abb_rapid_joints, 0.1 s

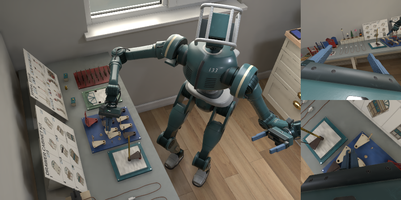R joints 60 60 -64 99 -112 59 13, 563 -280 104, 51 23 -83, 42 -91 0, 2. L joints -17 29 69 123 112 -79 115, 319 435 287, 86 -51 -7, -49 -77 -41, 110. Torso joints 372. Base. Camera 1294 454 1411, -58 -38 -73, -58 82 4
T_ROB_R: MoveAbsJ [60.2,59.9,-63.7,99.4,-111.5,59.1,13.1], vmax, fine, tool0;
T_ROB_R: g_MoveTo 2.3;
T_ROB_L: MoveAbsJ [-17.0,28.9,69.3,122.5,111.8,-79.3,114.6], vmax, fine, tool0;
T_ROB_L: g_MoveTo 110.0;
Set_torso [371.6];
Set_base [0.0,0.0,0.0];

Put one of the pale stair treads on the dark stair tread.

T_ROB_R: MoveAbsJ [65.2,59.4,-61.5,101.4,-110.9,66.5,18.1], vmax, fine, tool0;
T_ROB_R: g_MoveTo 0.0;
Set_base [-0.1,-0.3,0.0];
